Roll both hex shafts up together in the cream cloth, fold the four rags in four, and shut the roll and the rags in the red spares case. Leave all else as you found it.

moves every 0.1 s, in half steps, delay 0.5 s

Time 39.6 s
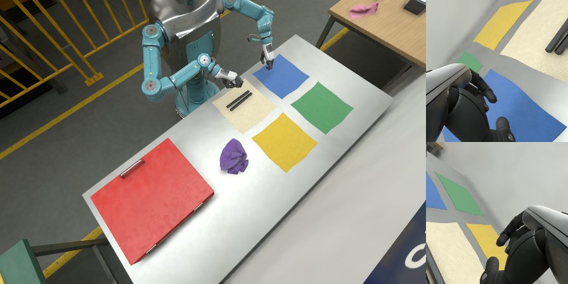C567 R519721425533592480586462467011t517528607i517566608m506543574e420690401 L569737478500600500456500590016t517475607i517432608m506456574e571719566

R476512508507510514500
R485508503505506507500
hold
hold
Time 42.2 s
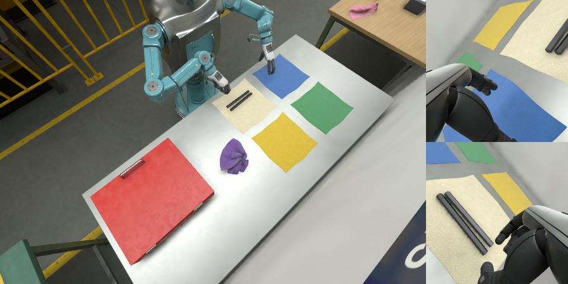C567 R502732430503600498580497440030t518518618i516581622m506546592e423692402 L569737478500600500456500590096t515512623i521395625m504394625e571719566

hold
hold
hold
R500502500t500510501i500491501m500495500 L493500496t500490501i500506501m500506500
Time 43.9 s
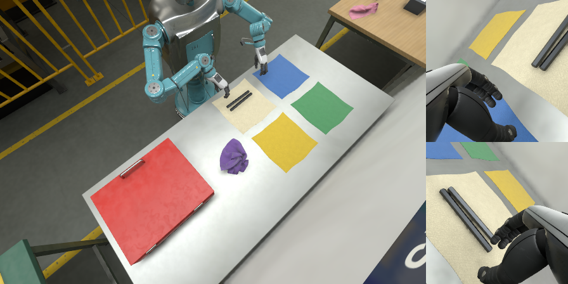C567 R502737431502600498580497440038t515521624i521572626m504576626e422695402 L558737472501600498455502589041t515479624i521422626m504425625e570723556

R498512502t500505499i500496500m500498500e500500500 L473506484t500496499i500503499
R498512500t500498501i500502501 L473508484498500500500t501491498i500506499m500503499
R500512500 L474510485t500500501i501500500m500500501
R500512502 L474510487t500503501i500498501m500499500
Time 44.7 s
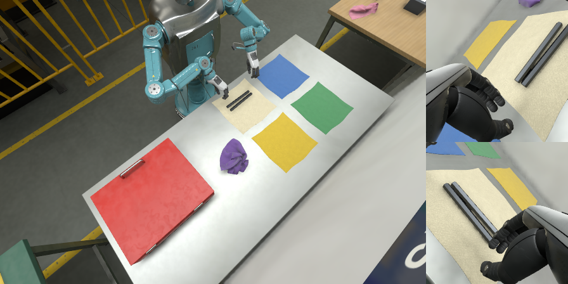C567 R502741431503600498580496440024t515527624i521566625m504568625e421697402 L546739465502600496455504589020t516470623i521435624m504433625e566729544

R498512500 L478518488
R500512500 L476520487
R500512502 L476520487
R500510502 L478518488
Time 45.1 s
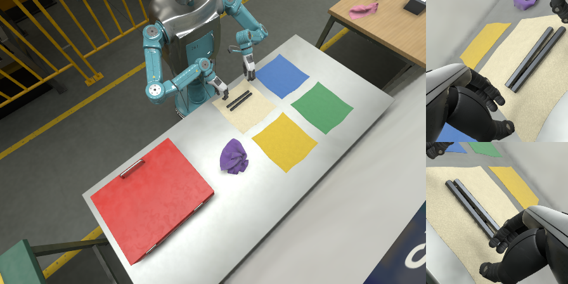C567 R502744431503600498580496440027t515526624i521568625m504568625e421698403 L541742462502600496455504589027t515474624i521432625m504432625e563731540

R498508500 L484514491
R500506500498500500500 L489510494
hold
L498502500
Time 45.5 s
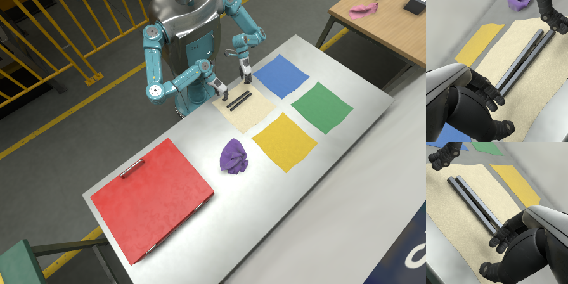C567 R501747431503600498580496440027t515526624i521568625m504568625e421700403 L536745459502600496455504589027t515474624i521432625m504432625e560734537

hold
hold
R500512498502500502500 L502510500502500500500
R500522498503500505500 L502520498506500501500
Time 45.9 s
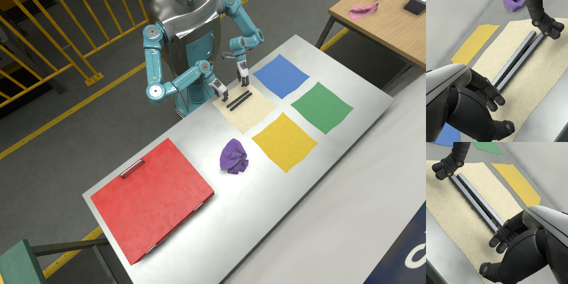C567 R501748431503600497580496440027t515526624i521568625m504568625e421701403 L533748458502600496455504589027t515474624i521432625m504432625e557735535

R502522498504500503500 L502522498
R502514498 L500516498
R500510500 L500512500
R500508500 L500508500
L500504500
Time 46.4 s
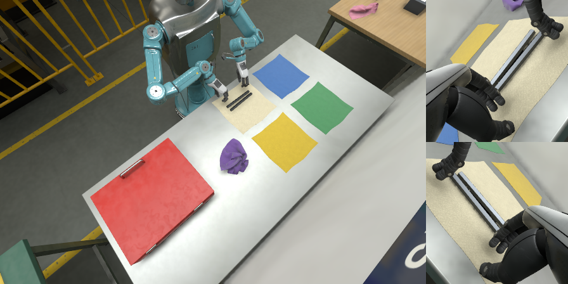C567 R501750431502600498580497440027t515526624i521568625m504568625e421702403 L533750458502600497455503589027t515474624i521432625m504432625e557736536

L500504500
hold
hold
R500504498t500504500i500495500m500496500 L500504498t500495500i500505500m500504500
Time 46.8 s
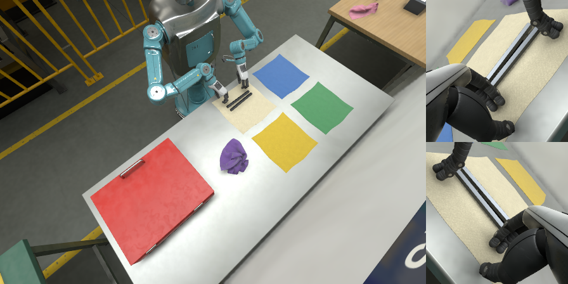C567 R501753431502600499580498440027t515526624i521568625m504568625e421703404 L533753457501600499455502589027t515474624i521432625m504432625e556736536

R503504496 L503504495
R505504493i500495500m500496500 L504504493t500494500i500505500m500504500
R507504493t500505500i500495500m500496500 L504504493t500495500i500505500m500505500
R507504493t500505500i500495500m500496500 L504504493t500495500i500505500
R507504495t500505500i500495500m500496500 L504504493t500495500i500506500m500505500
R505506495t500506500i500494500m500496501 L504504493t500494500i500506500m500505500
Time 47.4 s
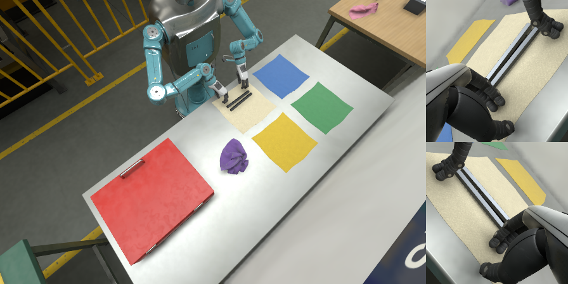C567 R501753431502600499580498440025t515526624i521565625m504566625e421703404 L533753457501600499455502590024t515473624i521435626m504434625e556736536

R505506495t500506500i500494500m500496501 L505504493t500494500i500506500m500505500
R505506493t500507500i500494500m500495500 Lt500493499i500506499m500505500
Rt500508499i500494499m500494499e504494499 L503504495t500493499i500506499m500505500
R503506496t500508499i500494498m500494499 Lt500493499i500505499m500505500
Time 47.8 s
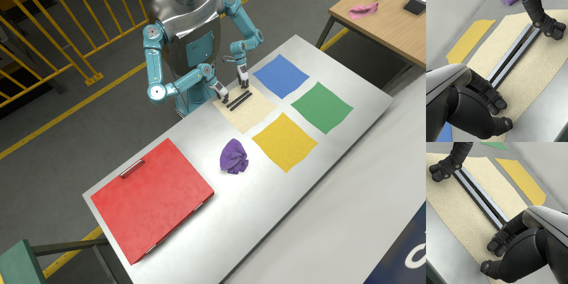C567 R503753430501600499580498440015t515530625i521559626m505561625e421703404 L533753456501600499455502590014t515468625i521441626m504439625e556736536

Rt500508499i500495499m500495500 Li500504499m500505500
Rm500496500 Lt501494500m500505500
Rt500507499m500495500 Lt501493500m500504500
Rt500508499
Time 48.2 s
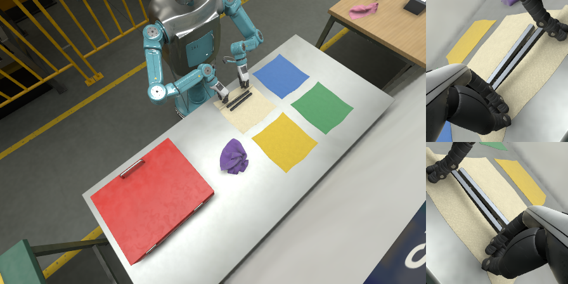C567 R504752430502600499580498440005t515534625i521553626m505555626e422703404 L534753455501600499455502589001t515463625i521448625m504445625e556736535

Lt501491497i499505499m500503499
Ri500499500m500499500 Lt502478492i498514494m501508496
Rt502516494i499491496m500495497 Lt504468486i497521490m501511494
Rt503526488i498483492m500491495 Lt505466484i497522489m501511494
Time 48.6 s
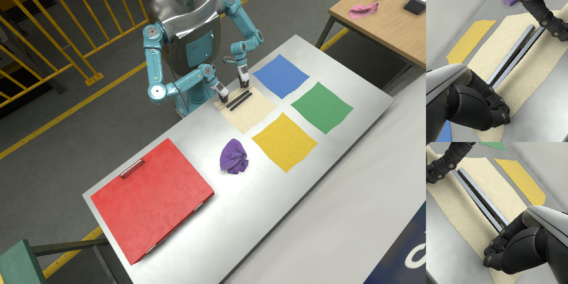C567 R504752430502600499580498440000t515539625i521549625m505549625e422702404 L534753455501600499455502589000t515460625i521450625m504451626e556736535

Rt504533484i497479490m501489494 Lt505465484
Rt505531485
Rm502492495
Ri498480490
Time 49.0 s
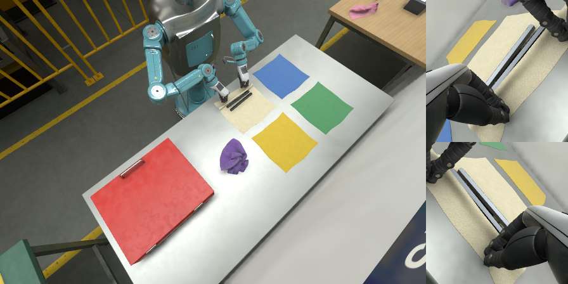C567 R504752430502600499580498440000t515540626i522550626m504548626e422702404 L534753455501600499455502590000t514458626i521452625m504453625e556736535

hold
hold
R500498500 L500498500
R500492500 L500492500
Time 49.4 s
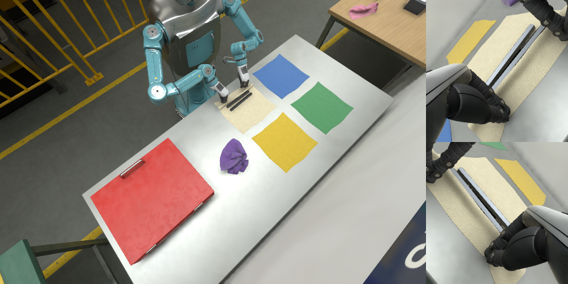C567 R504753429502600499580498440000t513545624i521548625m503545625e422702404 L534753455501600499455502589000t514457625i522452625m505454625e556736535

R500486500 L500484498
R500482500t504529485 L500480500
R500480500 L500480500
R500482500 L500484500
R500488500t500499500i500501500m498505501 L500490500t501500499i499498500m499496500
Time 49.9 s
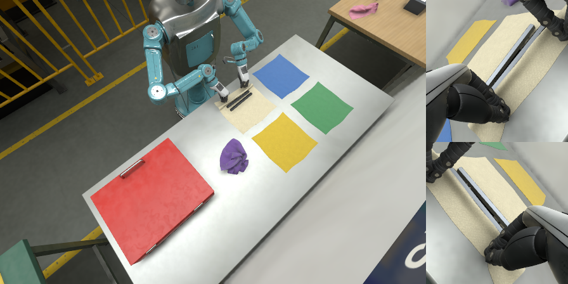C567 R504753429502600499580498440000t515544624i521549625m506545625e422702404 L534753455501600499455502589000t514456625i522452625m505454625e556736535

hold
Rt500502499i499499499m498504500 Li499499500
Rt501509496i499493497m499500499 Lt501490496i499507497m500502498
Rt501508497i499494498 Lt502488496i499508497
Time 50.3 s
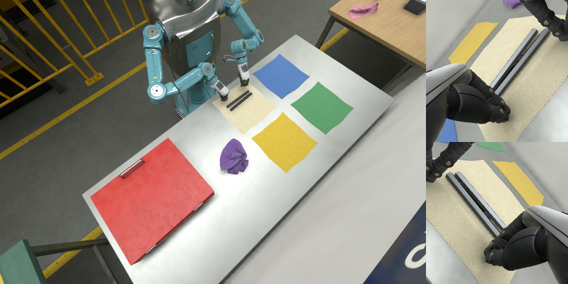C567 R504749429502600499580498440000t515544624i521549625m506545625e422700403 L534749455501600499455502589000t514456625i522452625m505454625e557735533

Rt500502499i500497499m500501500 Lt501493498i500505498m500501499
Lt501497499i500502499m499500500
Rt500501499m500501501
Rt500502499
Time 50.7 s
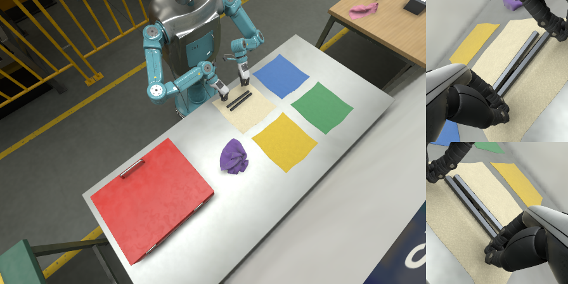C567 R504748429502600499580498440000t515543624i522552626m504548625e422700403 L534748455501600499455502590000t515458625i521448626m505450625e557735532

hold
R498500500502500502500t500496500i500504500m499507501 L502500502502500502500t500503500i500497501m500495501
R494500499503500505500t500481502i502520503m499521502 L501500504504500503500t500518501i501483502m499481502
Rt500471501i501527501m498530501 L501502504504500503500t500530500i502469501m500473501
R498502500t500472500i499527500m501522500 Lt501527500i500478500m501474500
R500504500i498515498m501514499 L500502500t500517499i499485498m501484499
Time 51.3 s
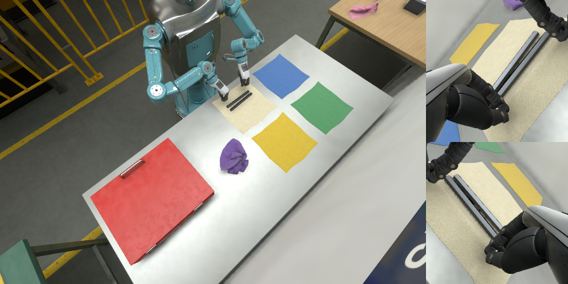C567 R504748429502600499580498440000t514543623i522552626m504549625e422700403 L534748455501600499455502589000t514457624i522448625m503450625e557735532

R500504500i499506498m501506499 L500502500t500507499
L500504500i499497499
R500502500t501500500
R500504500i500499500m501500500 L500504500
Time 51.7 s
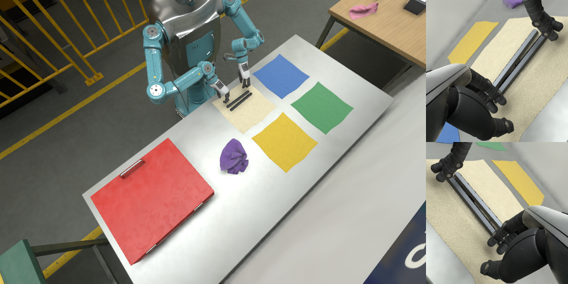C567 R503748429500600500580500440036t514522625i523573628m502573627e422699403 L534748455500600501455499590036t514478625i523426627m503429626e557735532

R500504500m501500500 L500504500
R500504500 L500504500
R500504500 L500504500
R500506500 L500506500
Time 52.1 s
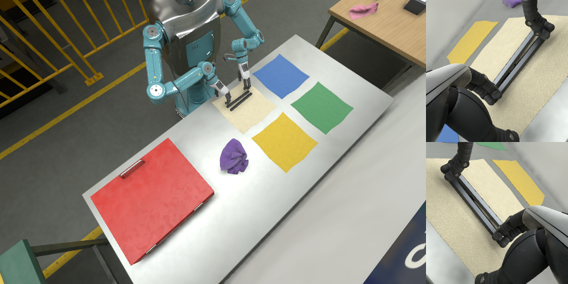C567 R503748429500600500580500440057t514510624i522583625m503582625e422700403 L534748455499600501455499590056t515489624i521418626m504418625e557735532

R500506500 L500506500
R500506500 L500506500
R500506500 L500506500
R500508500 L500506500
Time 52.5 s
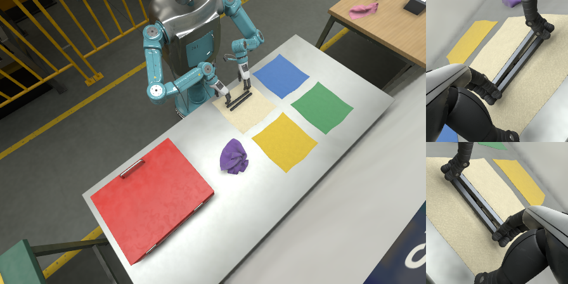C567 R503749429500600500580501440056t515511624i522582625m504582625e422700403 L534749455499600501455499590056t515489624i521418625m504418625e557735533

R500508500 L500506500
R500508500 L500508500e503496505
R500510500 L500510500
R500510500 L500510500
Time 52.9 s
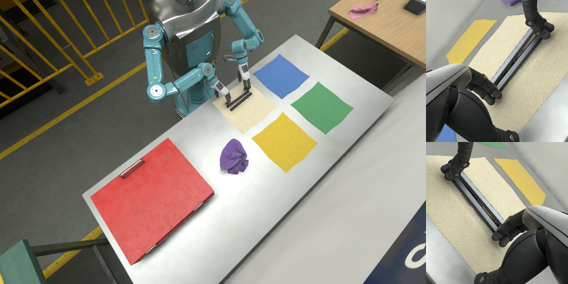C567 R503750429500600500580500440056t515511624i522582625m504582625e422701403 L534750455499600501455499590056t515489624i521418625m504418625e557735533

R500510500 L500510500
hold
hold
R500508498t500502500i500498500m500499500 L502508498t501497500i500502500m500501500
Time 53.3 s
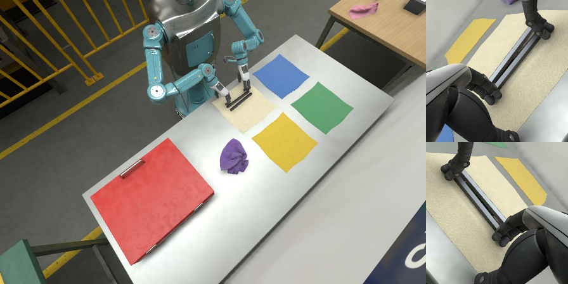C567 R503752429500600500580501440056t515511624i522582625m504582625e422702404 L534752455499600501455499590056t515489624i521418625m504418625e557735534

Rt500508500i500493500m500493500 Lt501492500i500507500m500507500
R503508496t500512500i500488500m500488500 L503508496t500487500i500512500m500512500
Rt500512500i500489500m500488500 L503508496t500489500i500511500m500512500
R502506498t500505500i499496500m500499500 Lt500495500i500504500m501500500
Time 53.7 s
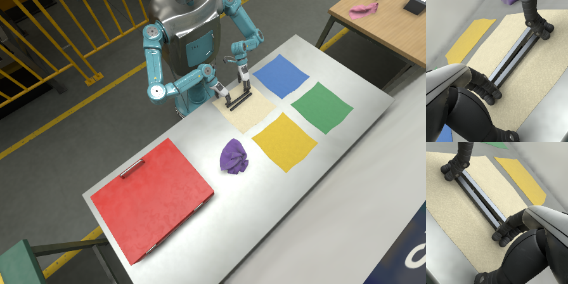C567 R503752429501600499580499440056t515511624i522582625m504582625e421702404 L534753455500600500455500589056t515489624i521418625m504418625e557735535

R500506498t501516497i499488498m500497499 L502506498t501484497i500512498m501503499
R500506498502500502500t502526492i499481495m500492497 L502506498t502474492i499519495m500508497
R500506498t502525492i499481494 L500504498t502475492i499518495
R502504498t501513496i500489497m500493499 L500502498t501488496i499511497m500507499
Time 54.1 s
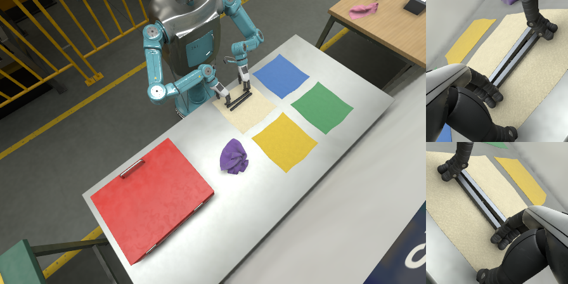C567 R504753429500600499580499440040t515519624i522574626m504573625e422702404 L535753455500600500455500590040t515481624i521426626m504427625e557735535

Rt500499502i500498501m500497501 Lt500501501i500502500m500503501
Rt500495503i500500501m500500501 L500500498t500505502i500500501m500500501
Rt499494503i500501501m500500501 Lt499506503i500499501m500500501
R500502500t499495502 Lt499506503i500498501
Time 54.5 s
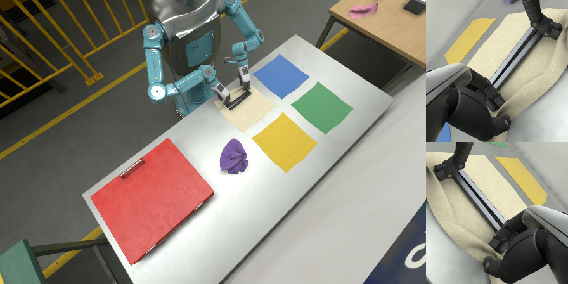C567 R504753428500600500580500440007t516540620i521559623m504566623e422702404 L535753454500600500455500589007t516459620i521441623m504434623e557735535

Rt499495502i500502501m500500501 Lt499505502i500497501m500499501
Rt500495501i500502501m500500501 Lt500504501m500499501
Rt500496501i500502501 Lt500503501i501498501
Rt500496501i500502501 Lt500503501i501498501m500499501
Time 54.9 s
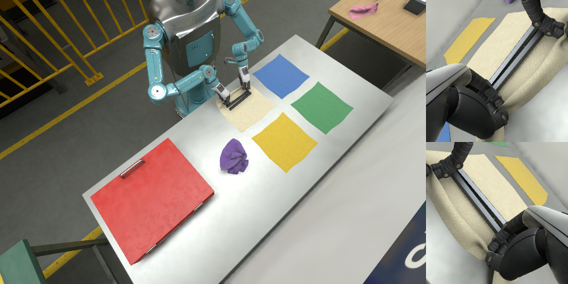C567 R504753428500600500580500440003t516541621i521557623m504562623e422702404 L535753454499600500455499590004t516459620i520443623m504438623e557735534

Rm500501501 Lt500503501
Rt500497501i500502501 Li500498501
hold
Rt500502500i500499500m500499500 Lt500498500i500501500m500501500
Rt501512496i500493498m500496499 Lt501488496i499507498m500504499
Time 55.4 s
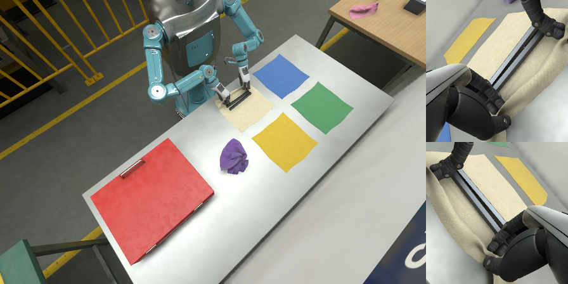C567 R504753428500600500580500440010t516535623i521558624m504562624e422702404 L535753454500600500455499590011t515465623i521441624m504438624e557735534

Rt502522492i500487495m500493498 Lt502478492i499514495m500507498
Rt503524490i499485494m500492497 Lt503476490i499515494m500508497
Lm500506498
Rt502520491i499486494m500495498 Lt503482492i499514495m500504499
Ri500485494 Li499515494m500504499
Rt503520491m500495499 Lt504482492i500516494m501505499
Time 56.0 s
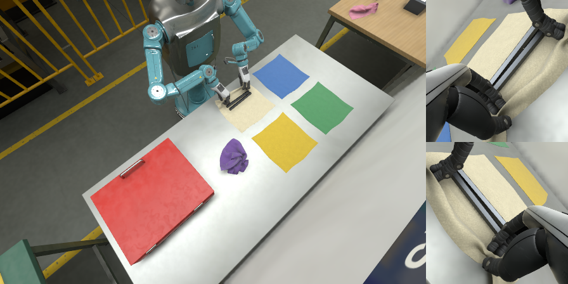C567 R504753428500600500580501440007t516536623i521556624m504561624e422702404 L535753454499600500455499590008t516464623i521442624m504439624e557735534

Rt503521490i500484493 Lt504481491i500517493
Ri500483493m501495498 Lt504481491m500506498
Rt503522490m501495498 Li499518493
hold
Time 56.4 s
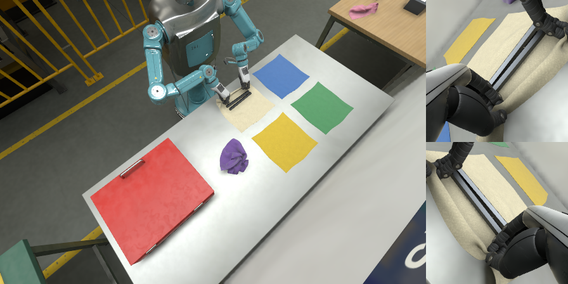C567 R504753428500600500580501440000t515542622i519555624m504555622e422702404 L535753454499600500456499590000t514456621i520444624m504445623e557735534

Rm500494498 Lt504480490i499518492
Ri503482493 Lt503480491m501506498
Rt504523489 Lt502480491i493515493
Ri503482492m501494497 Li492513494
Rt504524489i503482492 Lt502480490i492514493
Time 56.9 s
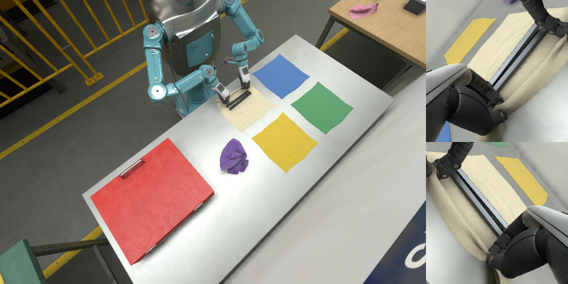C567 R505753428500600500580500440000t514542622i516555624m504554623e422702404 L535753454500600500455500589000t515455621i523446625m504447623e557735534

R500504500t503524489i500482492 L502502500i493516492m501506497
R500498500m500495498 L502496500i495517492
R500490498i494486494 L502490498
R503482496t503522489 L503482495
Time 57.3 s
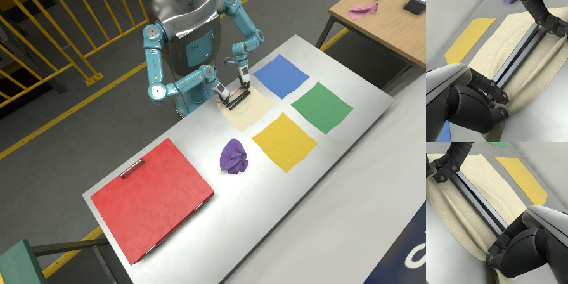C567 R505753428500600500580500440000t514542622i517554625m504553623e422702404 L535753454499600500455500590000t516453621i527448624m504448623e557735534

R503478495 L505478495i499520491
R505478495m500494498 L505478493
R505482493 L505482493
R503490495t503523489m501494497 L505490497
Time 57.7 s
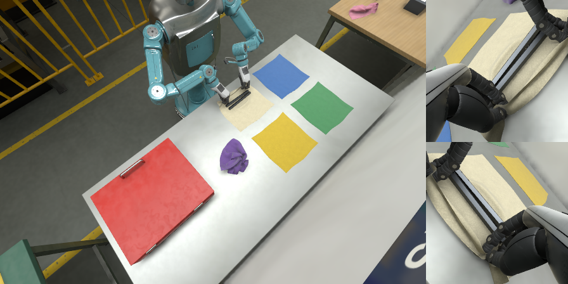C567 R505753428499600501580501440000t516545622i527549624m504552623e422702404 L535753454499600501455499590000t514452621i522446625m504447624e557735534

Ri492487493m501494497
hold
L500500500
Ri492486493
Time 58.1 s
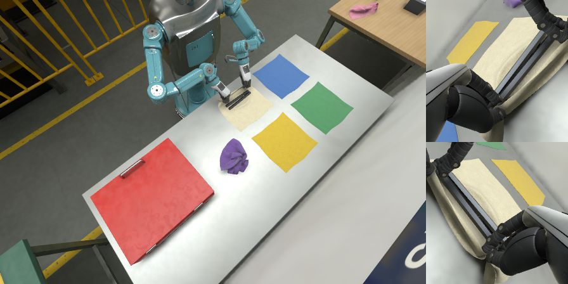C567 R505748427500600500580501440000t516545622i527549624m504551623e423700403 L536748452499600501456499590000t514453621i520444626m504447624e557734531

hold
Ri493485493
Ri496482492
hold
Ri497481491
Rt505523488i499479490m501492496
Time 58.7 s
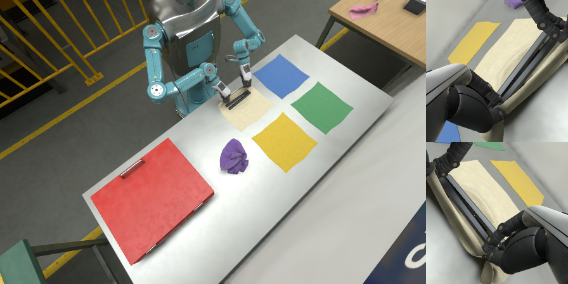C567 R506747427499600500580501440000t516546622i526550624m504551624e423699403 L536747452499600501455499590000t514453621i520444626m504447624e558733531

hold
hold
hold
hold
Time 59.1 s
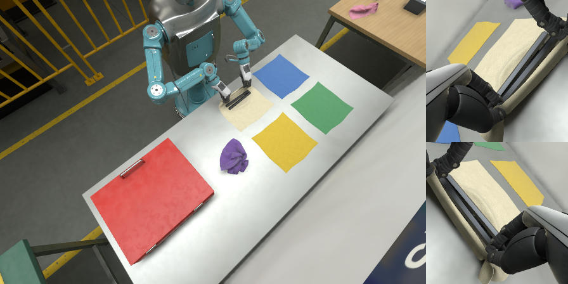C567 R506747427500600500580501440000t513545622i521554626m504552624e423699403 L536747452499600501455499590000t514453621i520444626m504447624e558733531

hold
hold
hold
hold
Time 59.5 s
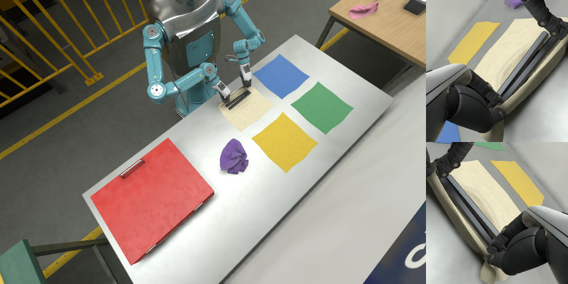C567 R506748427499600500580501440000t512545622i520553626m504552624e423699403 L536748452499600501455499590000t514453621i520444626m504447624e558733531

hold
R500500500
hold
hold
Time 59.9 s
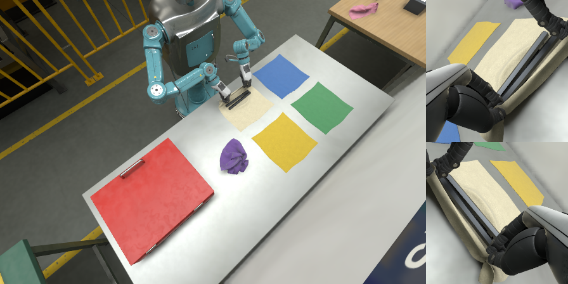C567 R506747427500600501580501440000t512545622i520552625m504551624e423699403 L536747452499600501455499590000t514453621i520444626m504447624e558733531

R503496496504502503500 L503498496504502503500
R505492493507504505500 L506494491507504505500
R511494486513502509500e513484498 L509492485513502509500
R514496480514500511500e513480496 L514494482514500511500
R517496477516500513500 L517496477516500513500
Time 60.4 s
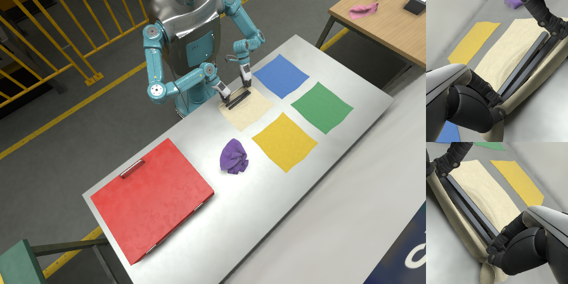C567 R506747427499600500580501440000t512544622i520552625m504551624e423699403 L536747452499600501455499590000t514453621i520444626m504447624e558733530

R521498476518500514500 L519498475518500514500
R521500474520500514500 L521498474518500514500
R521500474520500514500 L521500474517500516500
R520502473517500516500 L521502474517500516500
